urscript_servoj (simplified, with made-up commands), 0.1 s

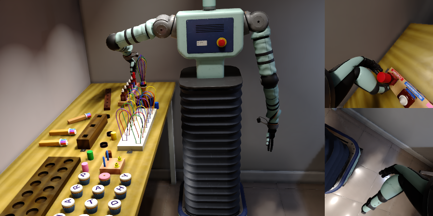R joints -11 13 0 45 34 -51 17, 55 -335 555, -67 24 -70, 64 -27 -72, 81, tips 13 -10 103, 18 89 104, 3 90 105. L joints 12 75 -26 85 91 -57 14, 412 507 927, -21 3 -98, -97 11 21, 35, tips 13 -16 104, 20 -63 106, 6 -64 105. Torso joints 369. Base. Camera -1852 30 1588, 92 12 -37, 10 -99 -6
right: servoj([-0.1962, 0.2214, -0.0036, 0.7900, 0.5993, -0.8898, 0.2981])
right: rq_move(0)
right: set_thumb([0.013, -0.010, 0.103])
right: set_index([0.018, 0.089, 0.104])
right: set_middle([0.003, 0.090, 0.105])
left: servoj([0.2139, 1.3050, -0.4576, 1.4900, 1.5963, -0.9947, 0.2494])
left: rq_move(144)
left: set_thumb([0.013, -0.016, 0.104])
left: set_index([0.020, -0.063, 0.106])
left: set_middle([0.006, -0.064, 0.105])
set_torso([0.369])
set_base([0.000, 0.000, 0.0000])

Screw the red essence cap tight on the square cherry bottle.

left: servoj([0.2152, 1.3241, -0.4975, 1.5841, 1.3311, -1.0509, 0.9315])
left: rq_move(142)
